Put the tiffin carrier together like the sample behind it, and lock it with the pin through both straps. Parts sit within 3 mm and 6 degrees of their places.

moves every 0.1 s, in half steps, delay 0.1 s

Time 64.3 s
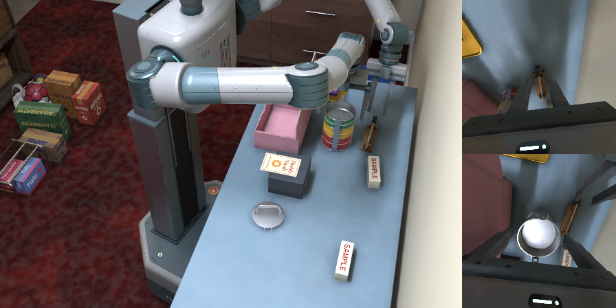C547 R580803578500600499596500473128e539713507 L615819596487593466593500463040e594729693

R503416432500496500500
R501440396500494500500
R494472368500494500500
R488494358500494500500
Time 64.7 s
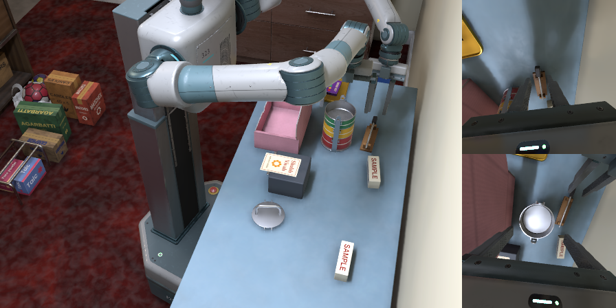C547 R581790567500600499597500475128e534707495 L615819596487593466593500463040e594729693

R476508359500492500500
R464518361500492500500e437506391
R450526366500492500500
R440530371500492500500
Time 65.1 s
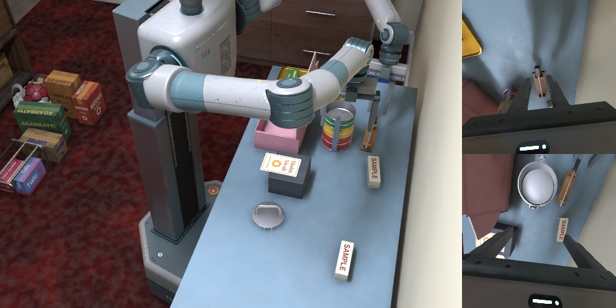C547 R577791543500600499598500479128e523708476 L615819596487593466593500463040e594729693

R428534379500492502500
R419536386500492502500
R407538394500494502500
R397538403500494500500e402514412
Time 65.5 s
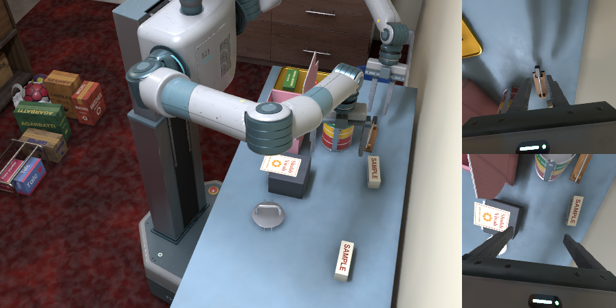C547 R566796523500600500599500484128e509712458 L615819596487593466593500463040e594729693

R388540413498492500500
R382542423498492500500
R377542433500492502500
R373544444500494502500
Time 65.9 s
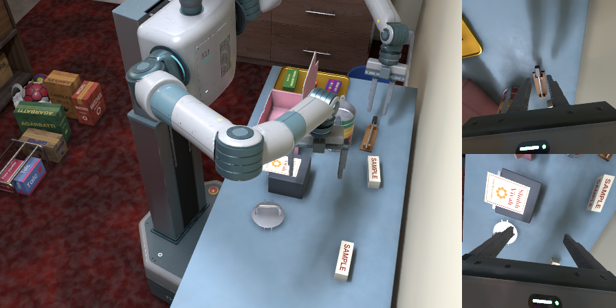C547 R547803508501600499599499488128e491715445 L615819596487593466593500463040e594729693

R370546456500494502500e397524445
R370548466500494502500
R391546479
R417544488500496502500
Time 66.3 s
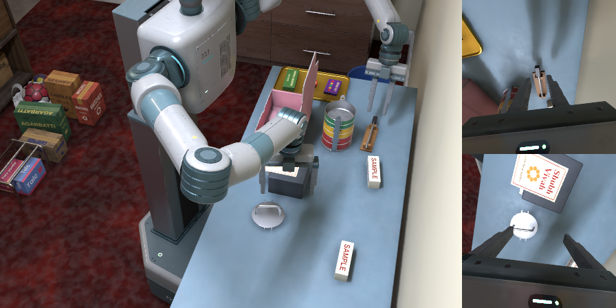C547 R526811500500600500600500492128e474720436 L615819596487593466593500463040e594729693

R450532494
hold
hold
hold
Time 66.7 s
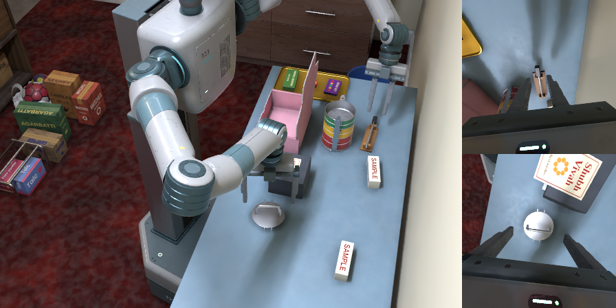C547 R518815499500600500600500494128e470723435 L615819596487593466593500463040e594729693

hold
R498522500500500500477
R500542500
R500566500
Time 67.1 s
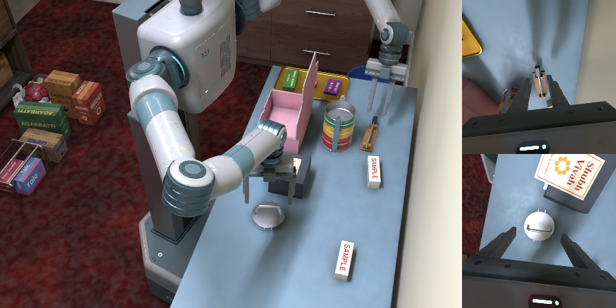C547 R518818499499600500600501494105e470724435 L615819596487593466593500463040e594729693

R500576500500500498500e514544501
R500570502e510542500
R498554502e510530502
R498534502e504520500
